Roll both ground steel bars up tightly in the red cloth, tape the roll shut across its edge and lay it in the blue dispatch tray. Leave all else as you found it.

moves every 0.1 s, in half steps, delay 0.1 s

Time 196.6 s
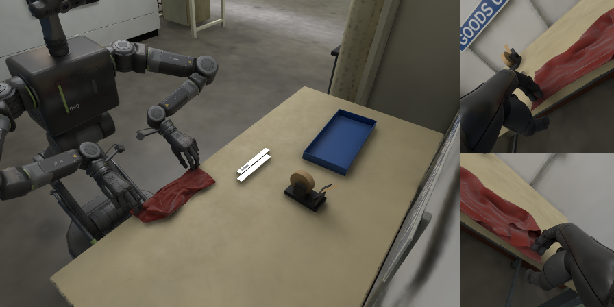C540 R419692415538586468567450445032t515523624i523570625m506571625r490540566l479539560e344636381 L459692465539586469433550555032t515477624i524430625m506429625r490460566l479461560e471641554

R501512501457500444500t500501500i500499500m500499500r500501500l501500500e493598530 L503512503456500445500t500499500i500501500m501500500r500500501l500499500
R499516501456500445500t500505499i500497499m500497499r500500499l501500499e476608535 L500512503456500445500t500496499i500503499m500502499r499500500l500500499
R499516501460500452500t500499500i500501500m500500501r500500501l500500501e469598537 L499512501459502451500t499502501i500500501m500501501r500500501l500500501e470566493
R500510500467500459500t500500501i500498500m500498500e470576533 L499510501466502461500t500498500i500501500m500501500r500500499e467562504
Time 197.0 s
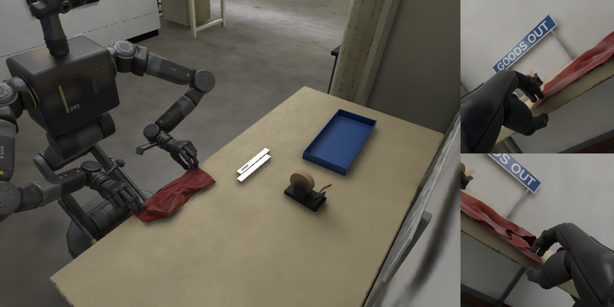C540 R420694414564556447543417465026t515527624i523567625m506568625r490540565l479539559e341655387 L461693465565555448457583535026t515473624i524432625m506431625r490460566l479461559e466653552

R500504500479500473500t500502501i500497501m500496501e477550523 L500504500477500475500t500501501m500501501r500500501e475544506
R500498500487500484500i500496500m500495500 L500498500489500486500t500496500i500505500m500505500
R501492499497500497500t500505500i500495500m500495500e486510503 L501492499497500497500
R501490499504498504500t500505500i500494500m500494500e482502499 L501492499504500504500t500495500i500504500m500505500
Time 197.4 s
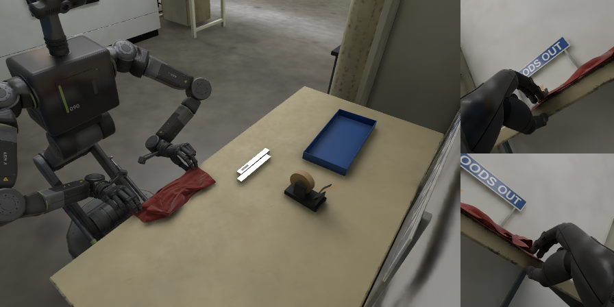C540 R421693414570541442532409474019t515529625i524564625m506563626r490540566l478539560e338662390 L462693465570542442468591526020t515471624i524436625m506435625r490460566l479461560e463659553

R499490499510500510500t500505500m500494500 L501488499509500511500i500505500m500505500
R500488497513500516500t500506500i500494500m500494500 L501486499513500516500t500497500i500505500m500505500
R503486497518500521500t500506500i500494500m500494500 L503486500518500521500t500496500i500505500m500505500
R504484496523500528500t500506499i500494499m500494499 L503484497521500527500t500496500i500505500m500505500
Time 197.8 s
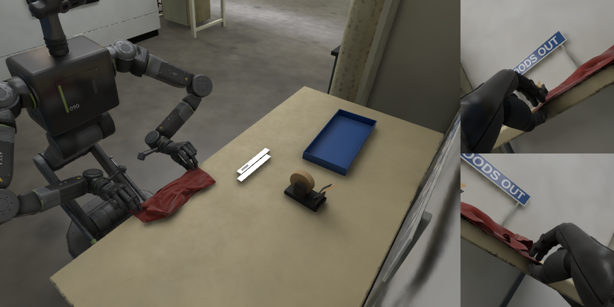C540 R421692414565553446541415466008t515533625i524556626m506557626r490540566l478539560e335660388 L462692464566553446459585534010t515467624i524442625m506441625r490460567l479461560e465655555

R506482494528500537500t500502499i500494499m500493499e496460476 L506484497528500537500t500496500i500505500m500505500e520456511
R506482494536500544500i500494500m500493499e500450475 L506482494537500545500t500496500i500506500m500505500e524442507
R507484493541500549500e503444475 L508482494541500549500t500496500i500506500m500505500e524436504
R506486494540500548500i500495499m500495499e506448477 L506486494540500548500t500495500i500506499m500505500e520440500
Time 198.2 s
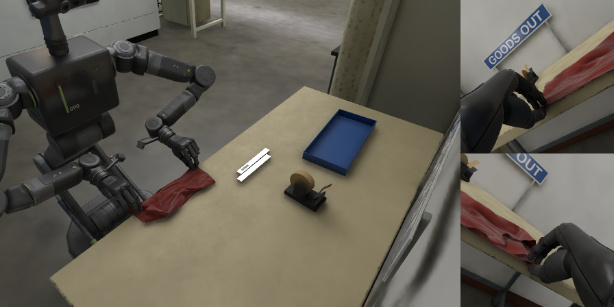C540 R422690413546580462562440449001t515534625i524550626m507550626r490540566l478539560e335651384 L463690464547580462438560550000t515462625i524447626m506447626r490460567l479461560e469645557

R503490497528500534500t500507498i499498499m499497498r500500499l501500499 L500490497526500534500t500495500i499506498m500506500
R499496501t501510497i499498499m499497498r500500497l501500498 L497496500513500516500t499493500
R497500503t501511497i499498499m499497498l501500497
Rt501510497r500500497 Lt500491497i499504499m499505497r500500499l500500499
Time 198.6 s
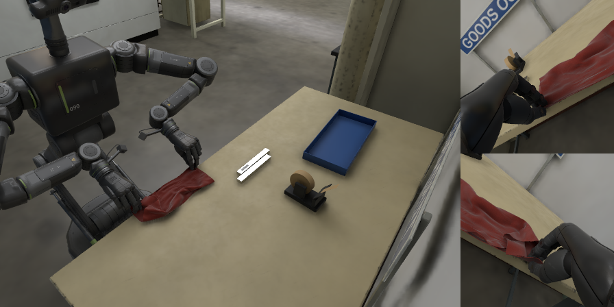C540 R422689413534590472569456443000t515538624i524549625m506548625r490540564l479539558e335646382 L463689464534590472430544557000t515461626i525450625m507450627r490460567l479461560e471640557

Rt501511497i499496498m500496498r500500497l500500497 Lt501485494i498507497m499508495r500500497l500500497
Rt501511496i498495498r500500497 Lt502479493i497510496m499511494l501500497
Rt501512496m500495497r500500497l500501498 Lt502479493r500500497
Rt501513496i498494498m499494497r500500497l501501498 Lr500500497l501499498
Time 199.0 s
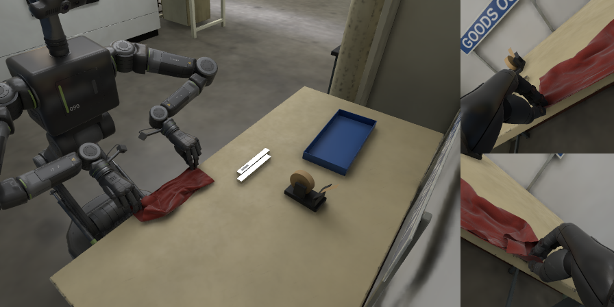C540 R422689413534590472569456443000t516539624i523549625m506548625r490540560l479539555e335646382 L463689464534590472430544557000t516460626i526450625m509450627r490460563l479461557e471640557

Rl501501498 Lr500500497l501499498
R501492499t501513495r500501498l500501498 L501492499r500500497l500500498
R504478496t501513495i498493497m500493497 L506480494r500500497l500500498
R508464491r499501498l500501499 L510464490l500500498
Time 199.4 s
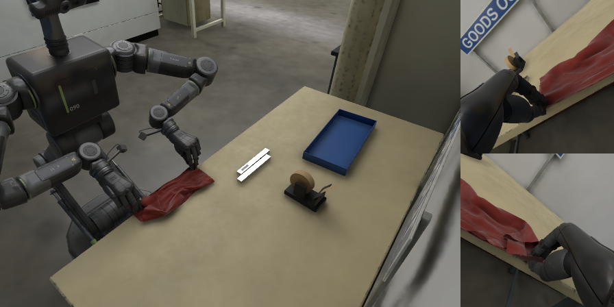C540 R422688413534590472569456443000t516539624i524549625m506548625r491541558l479541552e335646382 L463688463534590473430544557000t516460626i526451625m509450627r490460560l479460554e471639557

R511456489501500501500r499501499l500501499 L514456489501500501500r500499497l500499498
R517450486504500504500t501514495e510464490 L517450486503500506500l500499498
R520444483506500508500r500502499 L521444482506500508500
R521444482507500510500l500500499 L521444482507500510500r500499499l500499499e510454493
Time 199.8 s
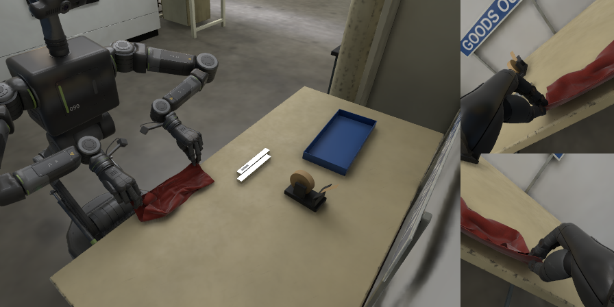C540 R425678410531592474571460442000t516539624i524549625m507548625r490542556l478542551e337639380 L467679460531592474429540558000t516460626i526451625m509450627r490459557l478459552e472634556

R518452484507500510500 L518452484509500508500
R513466490506500506500 L513464490507502507500r499499499
R504482496503500503500 L504482496r499499499
hold
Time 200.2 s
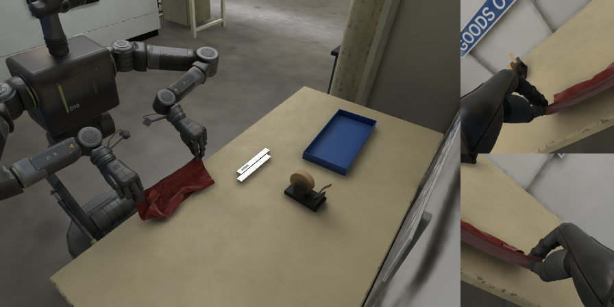C540 R428672408527594478572466440000t516539624i524549625m507548625r490543556l478542551e339634379 L469672458526594479427534560000t516460626i526451625m509450627r490458556l478458551e473628555

hold
Lr500499500
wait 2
R506486494 L507486493
R514472483501500501500 L514470483
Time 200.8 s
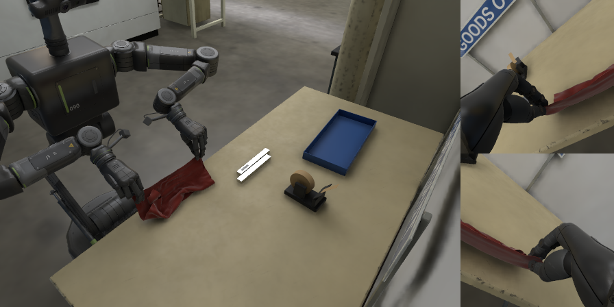C540 R428672408526594478572466440000t516539624i524549625m507548625r490543556l478542551e339634379 L469672458526594479428534560000t516460626i526451625m509450627r490457556l478458551e474628555

R525452472 L525450472
R532438462501500501500 L532438462501500501500
R539428457501500501500e511456494 L538428456501500504500e506458469
R541426456e514454497 L539426455e504456467
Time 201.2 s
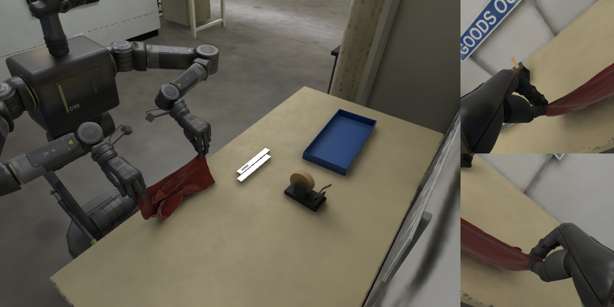C540 R434662401525594479573467440000t516539624i524549625m507548625r490543556l478542551e340628378 L475662452526594479427533560000t516460626i526451625m509450627r490457556l478458551e474622550

R542426455501500501500e517458500 L542426455
R541428456e520464503 L542428457501500501500
R544430456501500501500e524466504 L545430457
R546432456e527468507 L546432456
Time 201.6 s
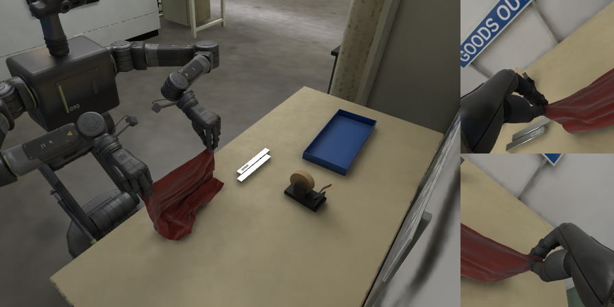C540 R442648392524595480573469439000t516539624i524549625m507548625r490543556l478542551e344620379 L484648443524595480427531560000t516460626i526451625m509450627r490457556l478458551e475614543

R549432456e533468510 L549434456
R551434457e535470513 L551434457
R551436457e537472514 L552436459
R554434457e541468518 L554434457
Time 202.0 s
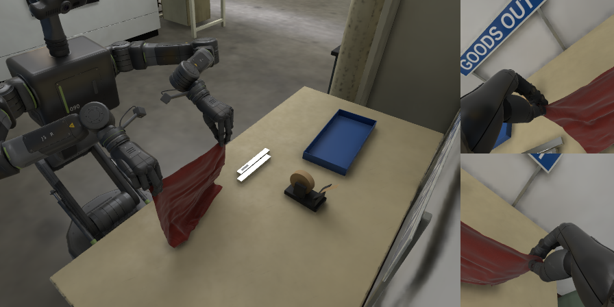C540 R453636383524595481574470439000t516539624i524549625m507548625r490543556l478542551e351613381 L494636434523595481426530561000t516460626i526451625m509450627r490457556l478458551e474608536

R551438457 L552438459
R548440460 L548438460
R537452469 L538452470
R527464479 L527464479
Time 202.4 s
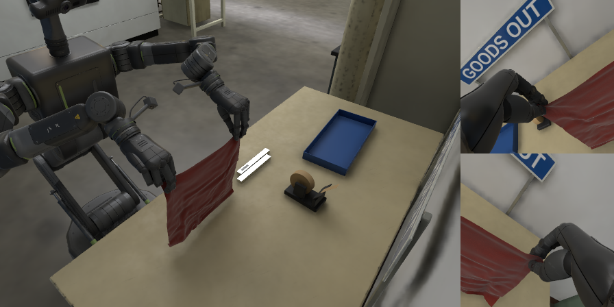C540 R463624375524595481574470439000t516539624i524549625m507548625r490543556l478542551e359608385 L504624425523595481426530561000t516460626i526451625m509450627r490457556l478458551e472603526

R513480490 L513480490
R503492497
hold
hold
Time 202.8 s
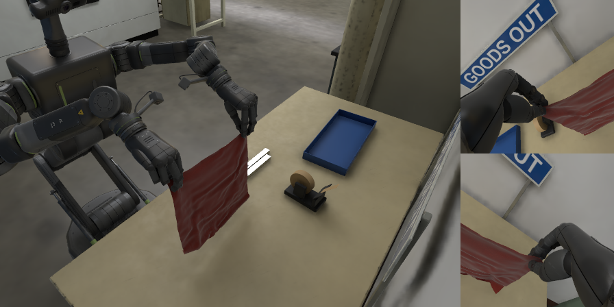C540 R466621373524595480573469439000t516539624i524549625m507548625r490543556l478542551e361607386 L507620423524595480427531561000t516460626i526451625m509450627r490457556l478458551e471603524

hold
hold
L499498501
hold
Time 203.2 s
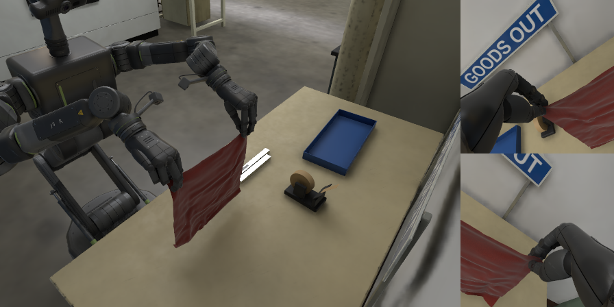C540 R466621373524595480573469439000t516539624i524549625m507548625r490543556l478542551e361607386 L507621423524595480427531560000t516460626i526451625m509450627r490457556l478458551e471603525

hold
hold
hold
hold
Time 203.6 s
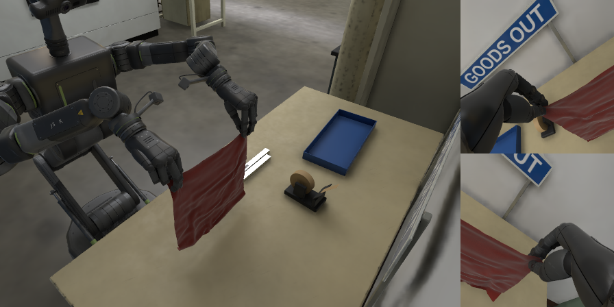C540 R466621373524595480573469439000t516539624i524549625m507548625r490543556l478542551e361607386 L507621423524595480427531560000t516460626i526451625m509450627r490457556l478458551e471603525

hold
hold
hold
hold
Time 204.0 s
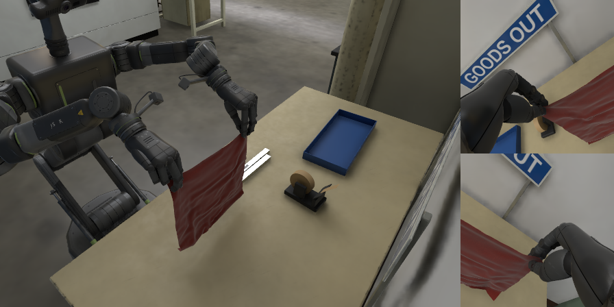C540 R466621373524595480573469439000t516539624i524549625m507548625r490543556l478542551e361607386 L507621423524595480427531560000t516460626i526451625m509450627r490457556l478458551e471603525

R499496501
hold
hold
hold
